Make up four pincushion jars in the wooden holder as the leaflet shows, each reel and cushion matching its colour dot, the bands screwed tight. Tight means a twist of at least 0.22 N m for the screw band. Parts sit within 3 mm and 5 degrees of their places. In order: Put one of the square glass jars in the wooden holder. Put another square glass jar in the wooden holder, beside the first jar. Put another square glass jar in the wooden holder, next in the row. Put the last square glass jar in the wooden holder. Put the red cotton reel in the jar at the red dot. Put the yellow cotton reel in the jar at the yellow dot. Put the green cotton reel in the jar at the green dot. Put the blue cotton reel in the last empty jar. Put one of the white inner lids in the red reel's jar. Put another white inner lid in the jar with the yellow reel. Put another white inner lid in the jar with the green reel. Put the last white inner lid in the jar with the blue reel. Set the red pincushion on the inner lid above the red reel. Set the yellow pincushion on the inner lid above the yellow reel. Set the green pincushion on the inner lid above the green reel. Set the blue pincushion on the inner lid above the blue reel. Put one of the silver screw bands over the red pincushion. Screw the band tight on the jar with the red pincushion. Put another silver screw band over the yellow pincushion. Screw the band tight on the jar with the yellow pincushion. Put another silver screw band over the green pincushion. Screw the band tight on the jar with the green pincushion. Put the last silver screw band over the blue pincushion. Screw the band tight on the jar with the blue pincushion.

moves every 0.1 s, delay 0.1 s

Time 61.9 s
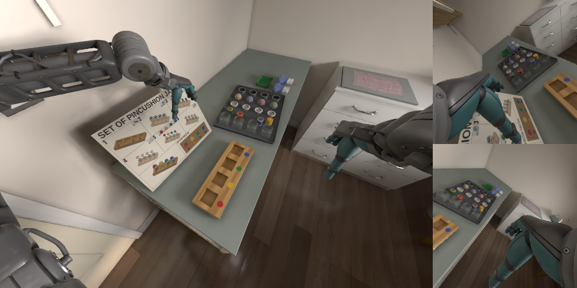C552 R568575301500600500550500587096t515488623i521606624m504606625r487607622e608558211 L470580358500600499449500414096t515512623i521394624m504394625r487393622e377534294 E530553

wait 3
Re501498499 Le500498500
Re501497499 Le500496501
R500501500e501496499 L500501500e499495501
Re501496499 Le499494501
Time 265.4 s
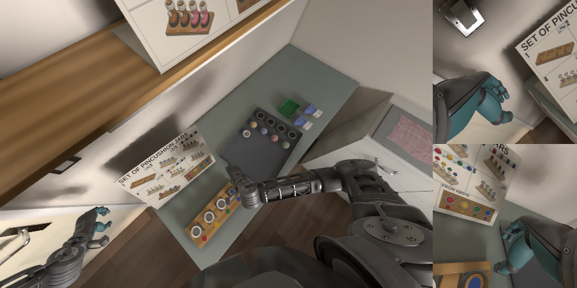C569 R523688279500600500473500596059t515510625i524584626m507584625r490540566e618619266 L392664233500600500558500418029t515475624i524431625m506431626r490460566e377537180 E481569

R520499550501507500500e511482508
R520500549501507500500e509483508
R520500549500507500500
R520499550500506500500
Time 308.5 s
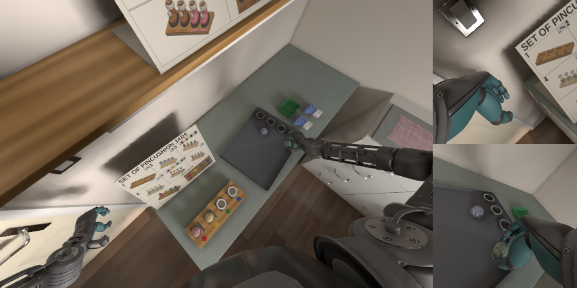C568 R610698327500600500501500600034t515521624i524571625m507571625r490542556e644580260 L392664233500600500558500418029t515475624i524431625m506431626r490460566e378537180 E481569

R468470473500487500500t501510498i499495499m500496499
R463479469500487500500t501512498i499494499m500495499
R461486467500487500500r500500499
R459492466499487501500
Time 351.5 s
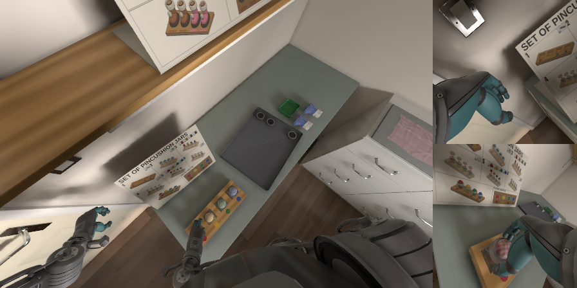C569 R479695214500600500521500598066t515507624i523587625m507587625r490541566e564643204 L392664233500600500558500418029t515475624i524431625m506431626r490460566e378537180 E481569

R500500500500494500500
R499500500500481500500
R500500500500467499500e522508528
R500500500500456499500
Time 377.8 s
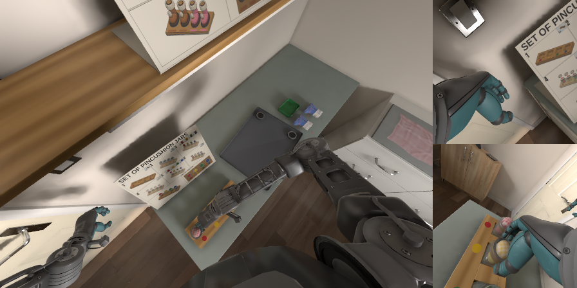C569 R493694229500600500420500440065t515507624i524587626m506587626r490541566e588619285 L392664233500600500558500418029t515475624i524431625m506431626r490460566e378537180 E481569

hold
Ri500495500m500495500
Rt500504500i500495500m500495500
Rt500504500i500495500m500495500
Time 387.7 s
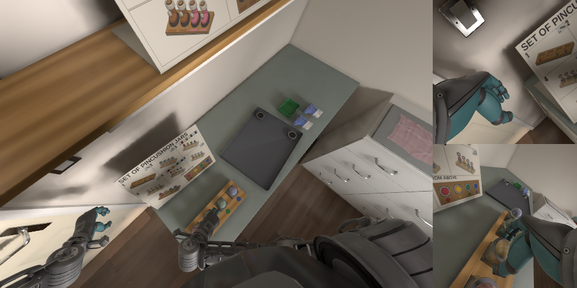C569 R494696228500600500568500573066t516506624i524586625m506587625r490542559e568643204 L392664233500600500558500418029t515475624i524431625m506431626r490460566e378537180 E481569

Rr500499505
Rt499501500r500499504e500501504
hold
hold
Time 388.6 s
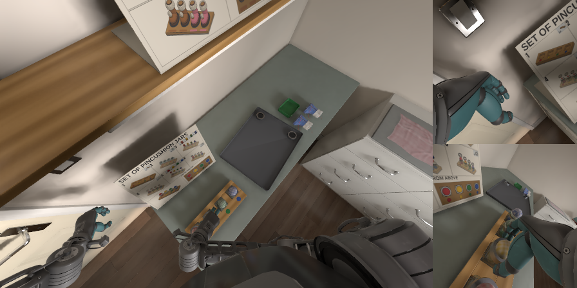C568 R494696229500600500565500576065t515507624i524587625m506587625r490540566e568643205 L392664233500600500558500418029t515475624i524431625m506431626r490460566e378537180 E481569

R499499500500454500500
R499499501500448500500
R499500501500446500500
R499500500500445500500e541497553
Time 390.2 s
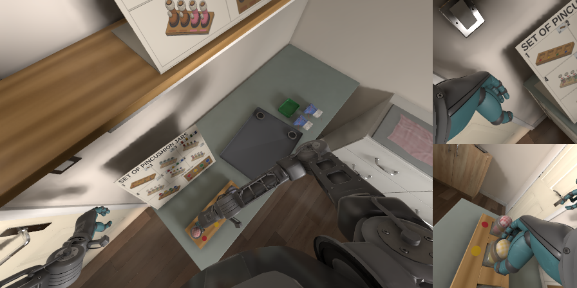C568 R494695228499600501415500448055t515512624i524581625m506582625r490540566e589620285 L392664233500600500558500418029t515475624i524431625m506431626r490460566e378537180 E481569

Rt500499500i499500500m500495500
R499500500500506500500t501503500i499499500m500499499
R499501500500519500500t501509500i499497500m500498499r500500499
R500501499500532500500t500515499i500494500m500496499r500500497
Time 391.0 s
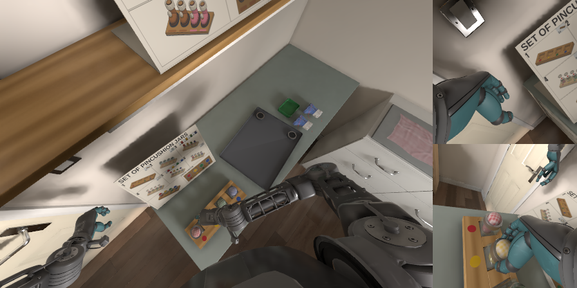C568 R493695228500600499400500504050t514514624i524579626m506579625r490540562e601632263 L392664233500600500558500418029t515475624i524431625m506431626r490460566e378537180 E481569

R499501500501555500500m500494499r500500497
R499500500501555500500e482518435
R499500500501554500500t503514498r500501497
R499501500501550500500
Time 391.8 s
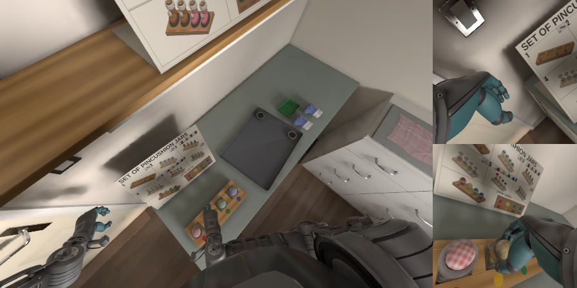C569 R494696229500600500489500599050t515513624i524578625m506578625r490541557e588644216 L392664233500600500558500418029t515475624i524431625m506431626r490460566e378537180 E481569

Rt500496500i500503500m500503500
Rt501494500i500507500m500507500r500499501
R500500500t501494500i500507500m500507500r500499504
Rt501497500r500499506
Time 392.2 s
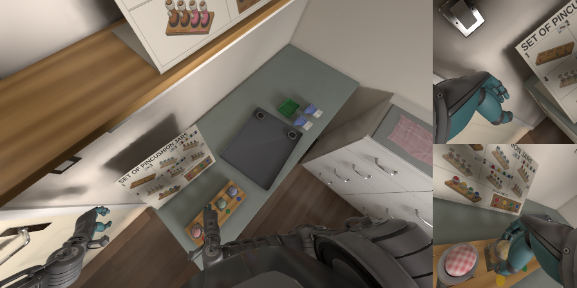C568 R494696229500600500493500600058t514509624i524582625m506582625r490541558e587644215 L392664233500600500558500418029t515475624i524431625m506431626r490460566e378537180 E481569

Rt501500500r500499506
Rr500500504
hold
Rr500500501
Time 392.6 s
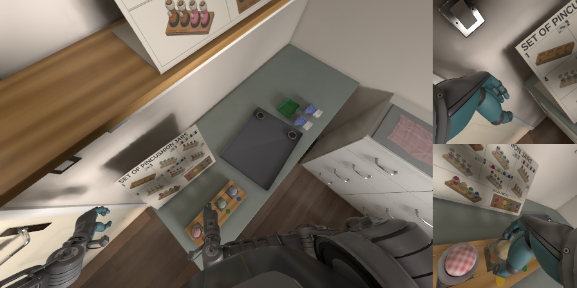C569 R494696229500600500493500600065t515506624i524587625m506587625r490540565e587644215 L392664233500600500558500418029t515475624i524431625m506431626r490460566e378537180 E481569

Rr500500501
hold
Rt500506500i500495500m500495500
hold
R500499501t500506500i500495500m500495500
Rt500505500i500495500m500495500
Rt500499500i500495500m500495500
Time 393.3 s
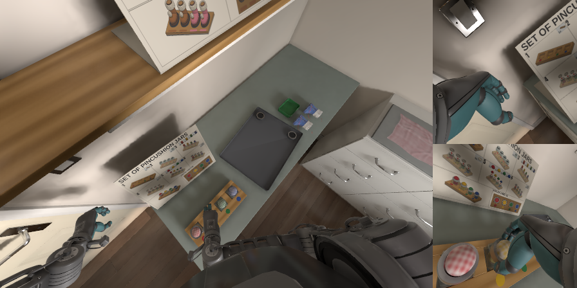C569 R494696229500600500493500600055t515512624i524582625m506582625r490540566e587644215 L392664233500600500558500418029t515475624i524431625m506431626r490460566e378537180 E481569

Rt500499500i500495500m500495500
R500500500500501500500t500508500i499497500
R500500499500504500500t501523497i499493499m500493498r500500497
R500500499500507500500t502535492i499487497m500488496
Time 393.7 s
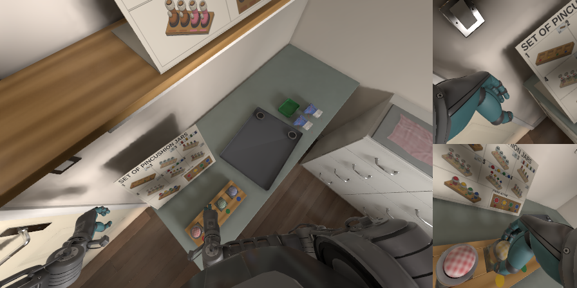C568 R494696229500600500493500600052t515511624i524577625m506578626r490540566e587644215 L392664233500600500558500418029t515475624i524431625m506431626r490460566e378537180 E481569

R499500500500509500500t503534491i499485497m500486495r500500497
R500500501500509500500t503534491i498482497m499482495r500500497
R500500501500508500500m499482495r500500497
R500500501500508500500r500500497
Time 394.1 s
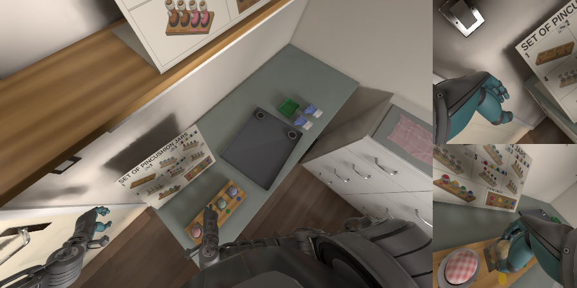C569 R494696229500600500505500600048t514515624i524578625m506579625r490540562e584644211 L392664233500600500558500418029t515475624i524431625m506431626r490460566e378537180 E481569

R500501501500509500500t504534491i498483497r500500497
R500501501501509500500
R501500500501509499500t506535491i498484497r500501498
R501500500500508499500
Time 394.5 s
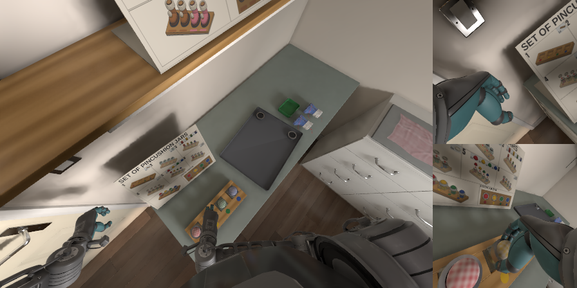C569 R493696229500600500517500598048t513514624i524577625m506578625r490540558e581644208 L392664233500600500558500418029t515475624i524431625m506431626r490460566e378537180 E481569

R500501501500508500500
R501501501500508500500r500501499
R501500501500507500500
R501500500500505500500
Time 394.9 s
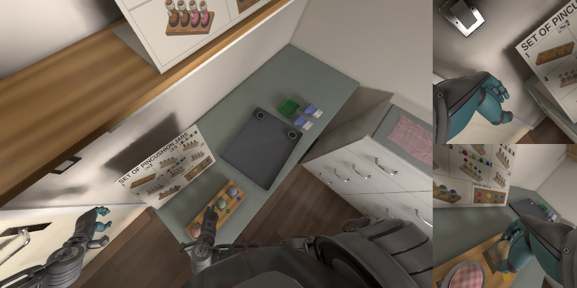C569 R493696229500600500528500596048t512514624i524577625m506578625r490541557e578643205 L392664233500600500558500418029t515475624i524431625m506431626r490460566e378537180 E481569

R501501500500504500500t509535491r499501499
R501501500500503500500
R501500500500503500500e497501501
R501500500500504499500t511535491e496501501
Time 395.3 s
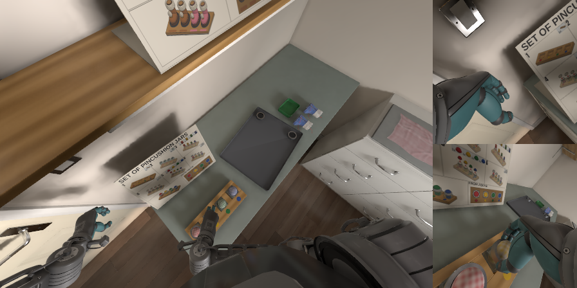C569 R493696229500600500533500594048t511514624i524577625m507579625r489543556e577643204 L392664233500600500558500418029t515475624i524431625m506431626r490460566e378537180 E481569

R501501500500504500500
R501501500500504500500
R501500500500499500500
Rt512535491i497484497
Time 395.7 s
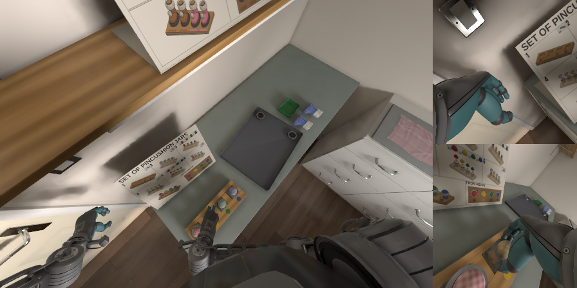C569 R493696229500600500536500593048t512514624i525577625m507579625r489543556e576643204 L392664233500600500558500418029t515475624i524431625m506431626r490460566e378537180 E481569

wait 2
R500500500
Rt506520497i498491499m499490498
R500500500500502499500t501502500i500499500m500499500
Rt500498500i500502500m500502500
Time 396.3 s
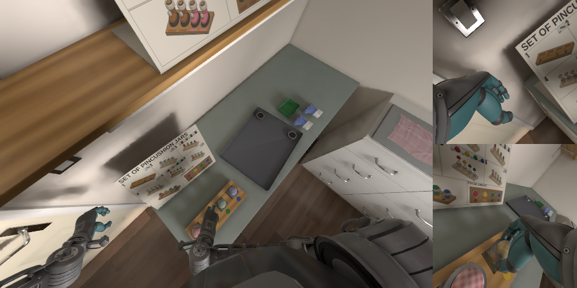C569 R494696229500600500534500594049t514514624i524577625m507579625r489543556e577643205 L392664233500600500558500418029t515475624i524431625m506431626r490460566e378537180 E481569

R500500500t501496500i500504500m500504500
Rt501492500i500509500m500509500r500499502
Rt502492500i499509500m500508500r500499505
Rt501496500i499505500m500503500r500499505
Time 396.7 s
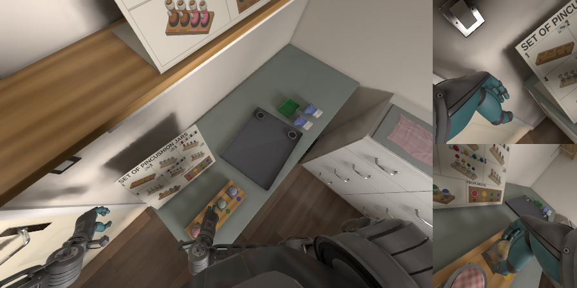C569 R494696229501600500535500594059t514509624i525582626m507584625r489543556e576643205 L392664233500600500558500418029t515475624i524431625m506431626r490460566e378537180 E481569

Rt501500500r501499506
Rt500502500r501499505
R500494500r500499505
R500482500500499500500t500501500
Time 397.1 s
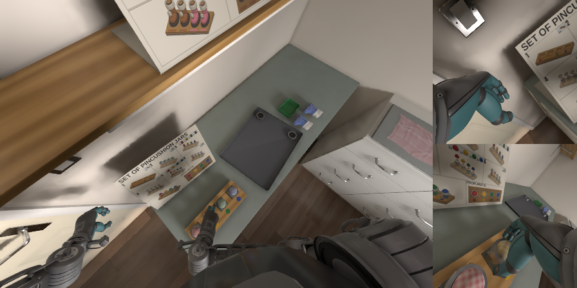C569 R494695229501600500535500594067t515505624i524587626m507587625r490541563e576643205 L392664233500600500558500418029t515475624i524431625m506431626r490460566e378537180 E481569

R503474505
R509473517500498500500
R516479531500497500500e517500504
R523490542500496500500m500501500e523499507
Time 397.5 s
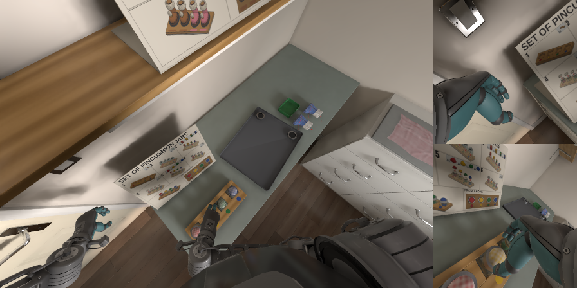C569 R495686232500600500534500594066t515506624i524587626m507587625r490540566e578643205 L392664233500600500558500418029t515475624i524431625m506431626r490460566e378537180 E481569

R526498547500496500500
R526500550501497500500
R526499549501497500500
R527499548500497500500
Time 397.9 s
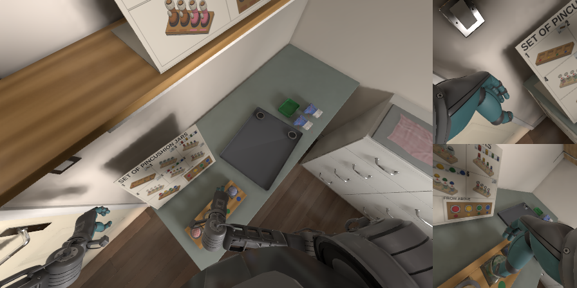C568 R506683252500600500528500596066t515506624i524587626m507588625r490540566e589643211 L392664233500600500558500418029t515475624i524431625m506431626r490460566e378537180 E481569

R527500549500497500500e524496526
R526500549500497500500e523495527
R526499549500497500500e522493525
R526499548501497500500e521491523
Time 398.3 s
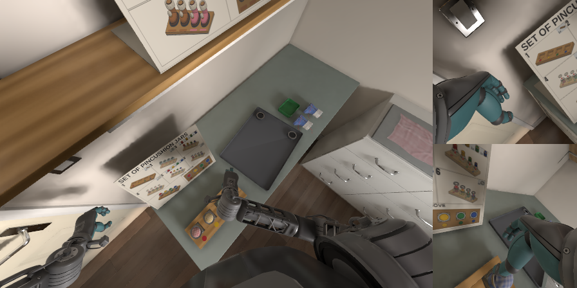C568 R518683273500600499524500597066t515506624i524587626m507588625r490540566e599641222 L392664233500600500558500418029t515475624i524431625m506431626r490460566e378537180 E481569

R526500549501497500500e521490523
R527500548500497500500
R527499549500496500500
R527500548500496500500
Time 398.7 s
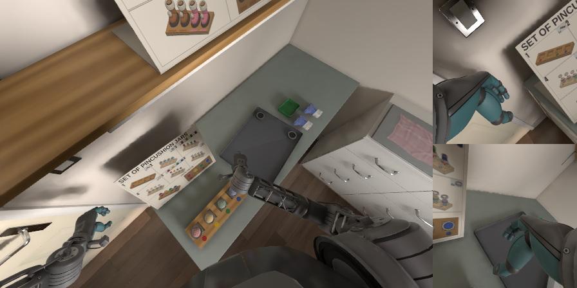C569 R529684294500600500519500598066t515506624i524587626m507588625r490540566e608637232 L392664233500600500558500418029t515475624i524431625m506431626r490460566e378537180 E481569

R527499549501497500500
R526499548501497500500
R526499548500497500500e512487524
R527500549500497500500
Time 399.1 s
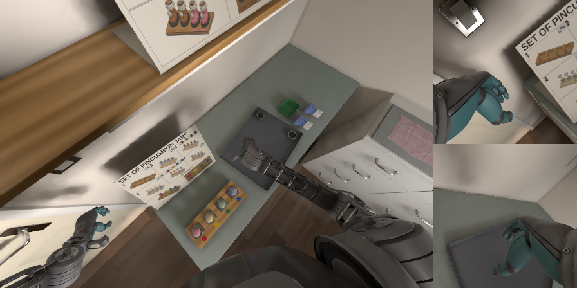C569 R541684315500600500513500599066t515506624i524587626m507588625r490540566e615632241 L392664233500600500558500418029t515475624i524431625m506431626r490460566e378537180 E481569

R527499549500497500500
R526500548500497500500
R526499548501497500500
R527499548501497500500
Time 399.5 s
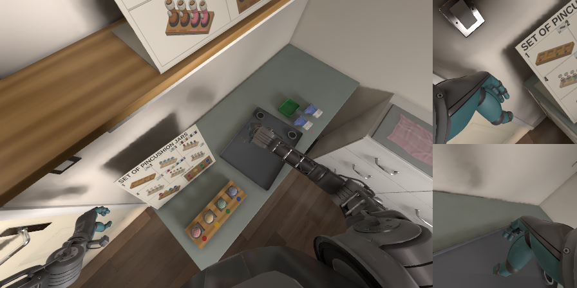C569 R553684336501600499509501600066t515506624i524587626m507588625r490540566e618627251 L392664233500600500558500418029t515475624i524431625m506431626r490460566e378537180 E481569

R527499549501497500500
R527499549500497500500
R527499548500497500500
R527499548501497500500
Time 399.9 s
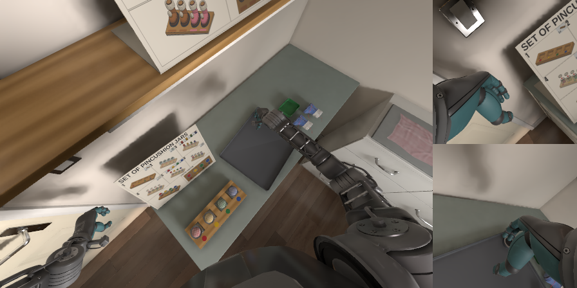C569 R565684357501600499504501600066t515506624i524587626m507588625r490540566e617623260 L392664233500600500558500418029t515475624i524431625m506431626r490460566e378537180 E481569

R526503547501497500500
R524509544501497500500
R519520534501497500500
R511534520500497500500
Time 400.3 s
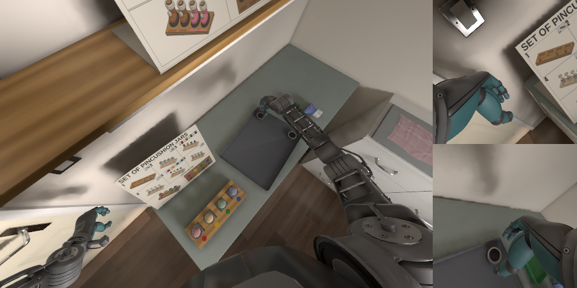C568 R576685378500600500499500600066t515506624i524587626m507588625r490540566e612620271 L392664233500600500558500418029t515475624i524431625m506431626r490460566e378537180 E481569

R504540507500497500500
R500533501
R500521500501499499500
hold
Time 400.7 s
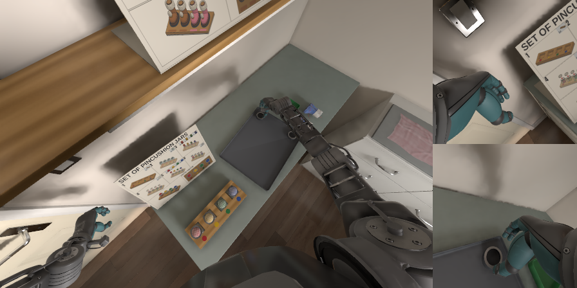C569 R579699383500600500495500600066t515506624i524587626m507588625r490540566e603621277 L392664233500600500558500418029t515475624i524431625m506431626r490460566e378537180 E481569

hold
hold
hold
hold
R500508499
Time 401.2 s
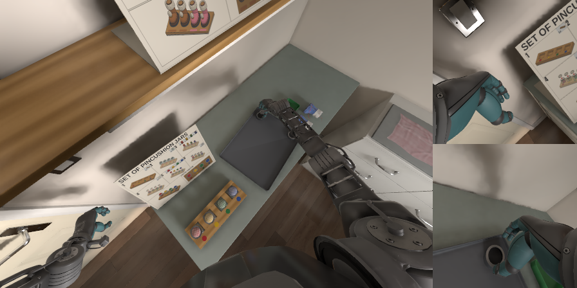C569 R579701383501600500494500600066t515506624i524587626m507588625r490540566e601622277 L392664233500600500558500418029t515475624i524431625m506431626r490460566e378537180 E481569

R500516499500499501500
R500520499
R501519500
R500516500
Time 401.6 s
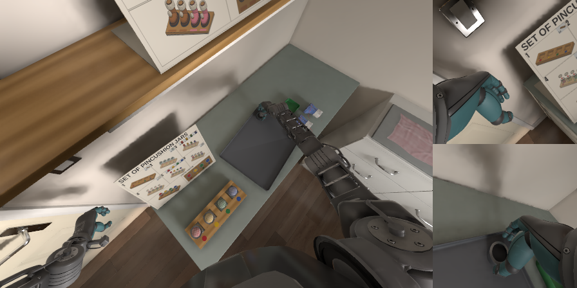C569 R579708383500600500493500600066t515506624i524587626m507588625r490540566e598622278 L392664233500600500558500418029t515475624i524431625m506431626r490460566e378537180 E481569

R500511500
hold
hold
hold
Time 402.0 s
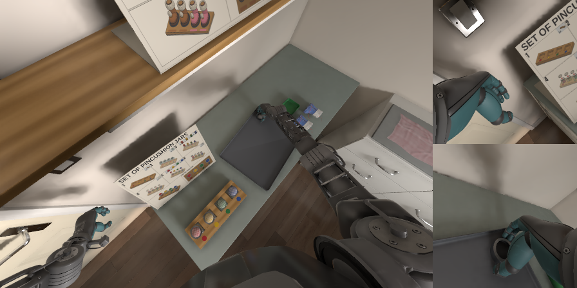C569 R579712383500600500493500600066t515506624i524587626m507588625r490540566e594622280 L392664233500600500558500418029t515475624i524431625m506431626r490460566e378537180 E481569

Rt500505500i500496500m500495500
R500501500
Ri500496500m500495500
Rt500504500i500496500m500495500
Rt500504500i500495500m500495500
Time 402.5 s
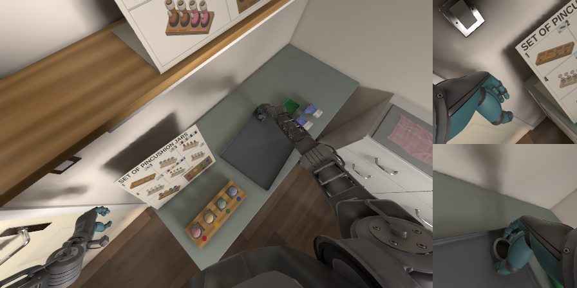C569 R579712383500600500494500600057t515511624i524583626m507582626r490540566e594622280 L392664233500600500558500418029t515475624i524431625m506431626r490460566e378537180 E481569

Rt500504500i500495500m500495500
Rt500499500i500495500m500500499
Rt500503500i500499500m500498500r500500499
Rt501510499i500497499m500496499r500500498
Rt501516498i499495499m500493499r500500497
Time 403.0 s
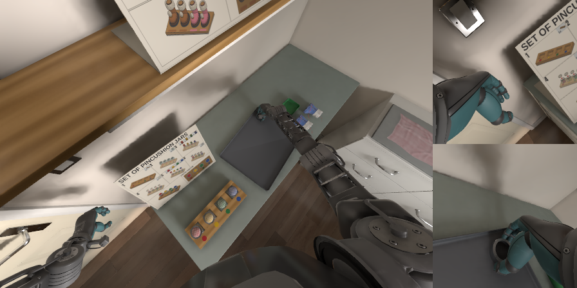C569 R579712383500600500493500600053t515511625i524578626m507579625r490540566e594622280 L392664233500600500558500418029t515475624i524431625m506431626r490460566e378537180 E481569

Rt501515498i499494499r500500497
Rt501515498i499492499m499491498r500500497
Rr500500497
Rr500500497
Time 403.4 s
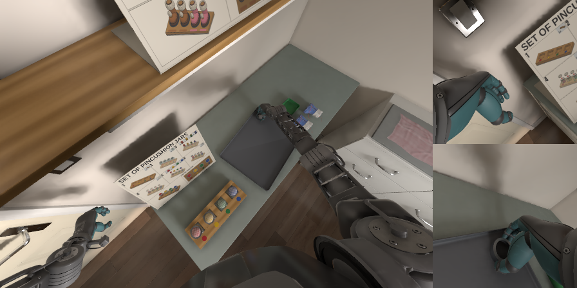C569 R579712383500600500493500600050t515514624i524579625m506579625r490540562e594622280 L392664233500600500558500418029t515475624i524431625m506431626r490460566e378537180 E481569

Rm500492498r500501497
hold
Rt500515498r500501497
hold
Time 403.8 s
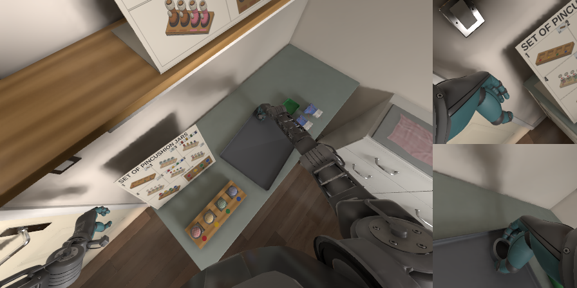C569 R579712383500600500493500600050t515514624i524579625m506578625r490541559e594622280 L392664233500600500558500418029t515475624i524431625m506431626r490460566e378537180 E481569

hold
R500487500500499500500r500501499
R499473498500497500500
R498462492500491499500e537493487
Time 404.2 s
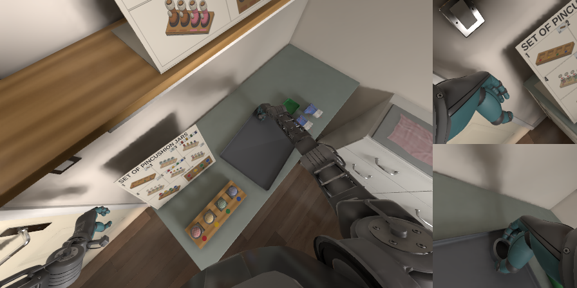C569 R579710383500600500493500600050t515514624i524579625m506578625r490542556e596622279 L392664233500600500558500418029t515475624i524431625m506431626r490460566e378537180 E481569

R493456485500486500500e543487486
R488456475499483500500
R483462466499482500500
R479471459499481501500
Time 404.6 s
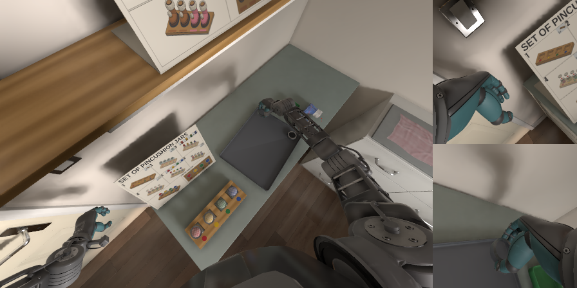C568 R576692377501600501475499597050t515514624i523579625m506578625r490543556e613618272 L392664233500600500558500418029t515475624i524431625m506431626r490460566e378537180 E481569

R477479455499481501500
R476487453499482500500
R475493451499482500500
R475497451499482501500
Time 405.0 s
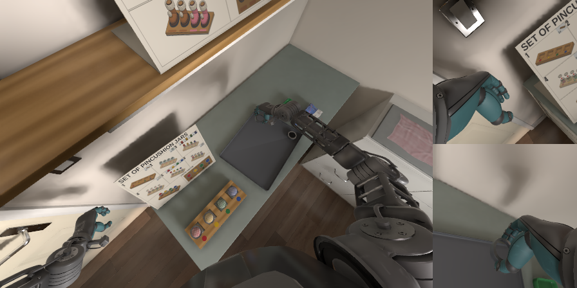C568 R567682358501600501450500586050t515514624i523579625m506578625r490543556e627611264 L392664233500600500558500418029t515475624i524431625m506431626r490460566e378537180 E481569

R476499451499482501500
R476501451499482500500
R476501451499482500500
R475501450499482501500
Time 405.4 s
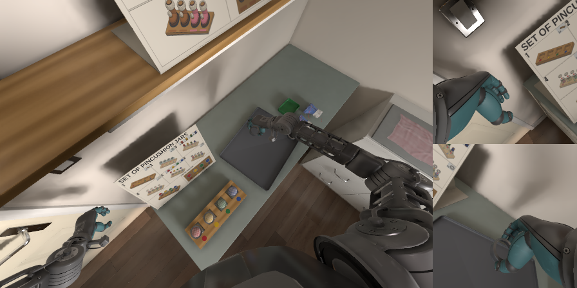C569 R556681337501600501429500570050t515514624i523579625m506578625r490543556e634606259 L392664233500600500558500418029t515475624i524431625m506431626r490460566e378537180 E481569

R476500451500482501500
R476501451500482500500
R476501452499482500500
R475501451499482500500
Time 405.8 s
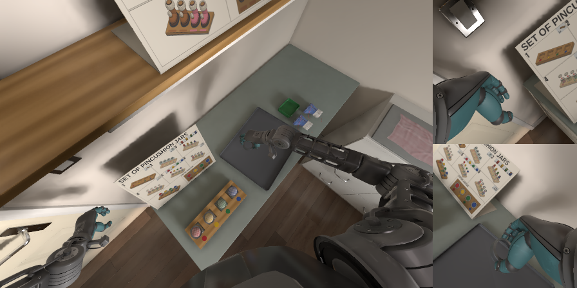C569 R545681315500600501412500548050t515514624i523579625m506578625r490543556e637603256 L392664233500600500558500418029t515475624i524431625m506431626r490460566e378537180 E481569

R476500451499482500500
R476500451499483500500
R476500452500483500500
R475501451500482500500
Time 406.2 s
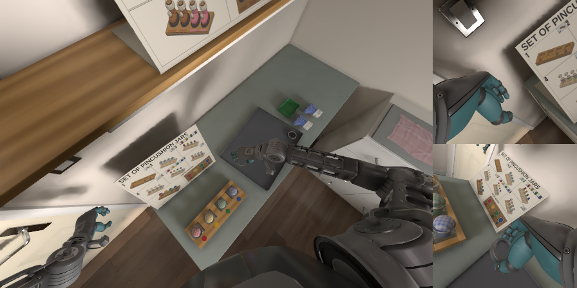C569 R535681294500600500403500523050t515514624i523579625m506578625r490543556e636605255 L392664233500600500558500418029t515475624i524431625m506431626r490460566e378537180 E481569

R475501451499482500500
R476500451499482500500
R476500451500482500500
R476502451500482500500
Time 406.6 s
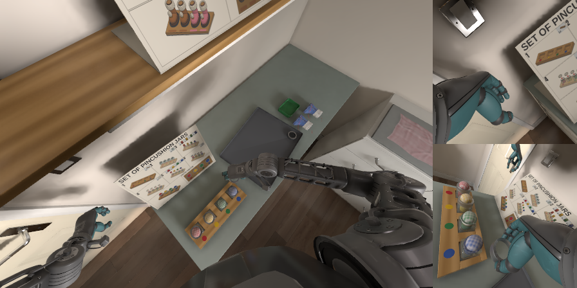C569 R524681273500600501400500496050t515514624i523579625m506578625r490543556e632612254 L392664233500600500558500418029t515475624i524431625m506431626r490460566e378537180 E481569

R476503452499483500500
R477505455499484500500
R480507461500485500500
R486509472500489500500
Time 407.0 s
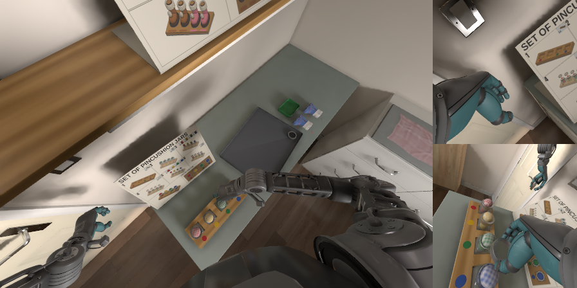C569 R513683252500600500404500471050t515514624i523579625m506578625r490543556e624622252 L392664233500600500558500418029t515475624i524431625m506431626r490460566e378537180 E481569

R492510483499494500500
R497507492499497500500
hold
R500500500
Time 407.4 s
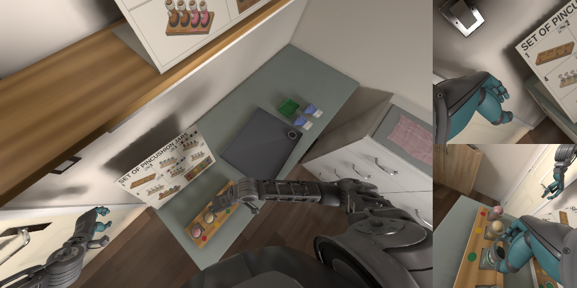C569 R509686244500600500408500460050t515514624i523579625m506578625r490543556e619627251 L392664233500600500558500418029t515475624i524431625m506431626r490460566e378537180 E481569

hold
hold
R499501500501500499500
R499504499502500497500
R498505499503500495500
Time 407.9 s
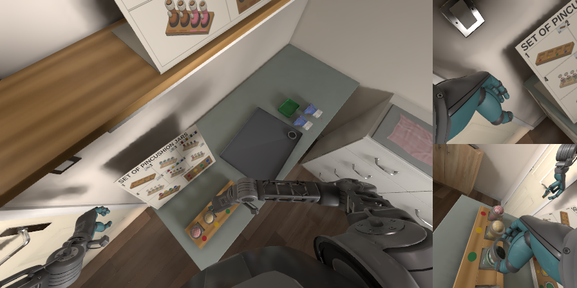C568 R509687244501600501409501460050t515514624i523579625m506578625r490543556e618627251 L392664233500600500558500418029t515475624i524431625m506431626r490460566e378537180 E481569

R497505499503500494500
R497505500503500494500
R498506500503500495500
R498505500503500495500
